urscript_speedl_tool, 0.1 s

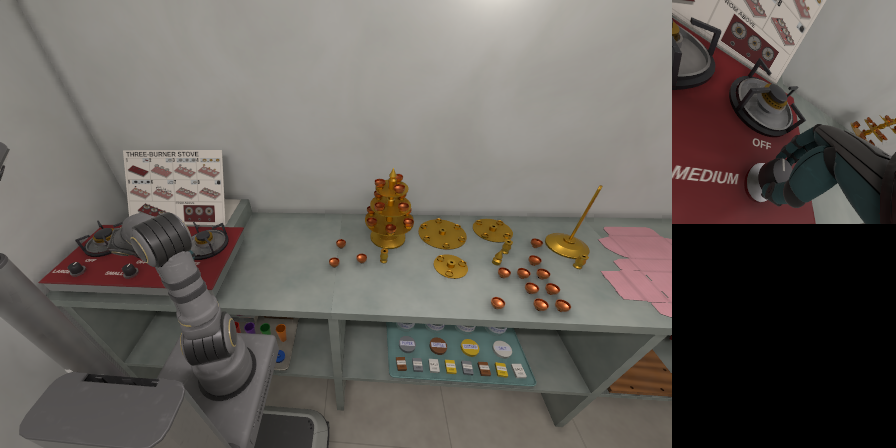R -539 696 696, -2 100 0, 60 1 80, 29, tips 12 17 105, 17 58 105, 3 59 105. Base. Camera 1678, -3 61 79, 100 4 0

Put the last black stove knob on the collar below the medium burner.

speedl(in_tool([-0.006, -0.001, 0.022, 0.00, 0.00, 0.00]), a=5)
rq_move(212)
set_thumb([0.000, 0.000, 0.000])
set_index([0.000, 0.000, 0.000])
set_middle([0.000, 0.000, 0.000])
set_base([0.000, 0.000, 0.00])
